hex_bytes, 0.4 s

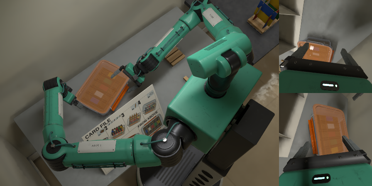R -43 1605 780, -67 71 -21, -72 -55 42, 110. L -291 1583 667, 23 97 7, -82 15 55, 110. Base. Camera 1749, 3 91 41, 100 -3 0

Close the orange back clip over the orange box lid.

8008008008008008000007737F983E8677A244E00D800800800
